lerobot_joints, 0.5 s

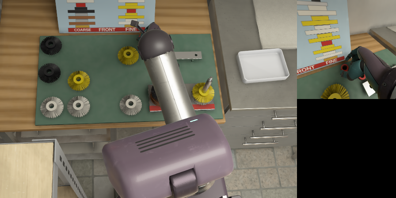R joints -14 69 -15 82 18 -15 50, 721 39 57, 35 35 -87, 71 -70 0, 25, tips 15 19 124, 15 75 125, 7 43 74, -10 40 66, -22 39 60. Torso joints 846. Base. Camera -134 249 1411, 37 -13 -92, -15 -99 8
{"j1.pos": -14.1, "j2.pos": 69.1, "j3.pos": -14.6, "j4.pos": 82.5, "j5.pos": 17.6, "j6.pos": -14.8, "j7.pos": 50.2, "grip.pos": 26, "thumb_x.pos": 15.0, "thumb_y.pos": 19.1, "thumb_z.pos": 123.9, "index_x.pos": 15.3, "index_y.pos": 74.5, "index_z.pos": 125.0, "middle_x.pos": 6.6, "middle_y.pos": 43.2, "middle_z.pos": 74.1, "ring_x.pos": -9.5, "ring_y.pos": 40.4, "ring_z.pos": 65.9, "little_x.pos": -21.7, "little_y.pos": 39.4, "little_z.pos": 59.5, "t1.pos": 846.1, "forward.pos": 0.0, "left.pos": 0.0, "turn_left.pos": 0.0}

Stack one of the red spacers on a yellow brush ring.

{"j1.pos": -13.3, "j2.pos": 73.4, "j3.pos": -13.8, "j4.pos": 79.3, "j5.pos": 17.8, "j6.pos": -15.7, "j7.pos": 50.2, "grip.pos": 26, "thumb_x.pos": 15.1, "thumb_y.pos": 19.1, "thumb_z.pos": 123.9, "index_x.pos": 15.3, "index_y.pos": 74.6, "index_z.pos": 124.9, "middle_x.pos": 6.6, "middle_y.pos": 43.2, "middle_z.pos": 74.2, "ring_x.pos": -9.5, "ring_y.pos": 40.3, "ring_z.pos": 65.9, "little_x.pos": -21.4, "little_y.pos": 39.3, "little_z.pos": 58.8, "t1.pos": 846.1, "forward.pos": 0.0, "left.pos": -0.1, "turn_left.pos": 0.0}
